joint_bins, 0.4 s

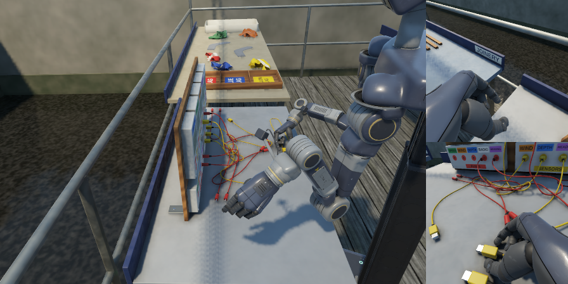R joints 84 18 -63 79 71 -91 -39, 383 -220 14, -30 60 -75, 87 48 4, 15, tips 17 26 124, 15 69 125, 6 43 75, -10 40 66, -21 39 60. L joints 26 15 24 131 2 -92 41, 378 460 243, 61 -8 -79, -17 -98 -3, 15, tips 15 -26 124, 15 -68 126, 6 -44 74, -10 -40 66, -21 -39 59. Torso joints 614. Base. Camera 147 1010 809, 38 -76 -53, -90 -43 -3

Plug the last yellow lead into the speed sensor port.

128 128 128 128 128 128 128 25 128 132 128 128 126 128 128 128 128 128 128 128 128 128 128 128 128 128 128 128 128 128 37 128 128 128 128 128 128 128 128 128 128 128 128 128 128 128 128 128 128 128
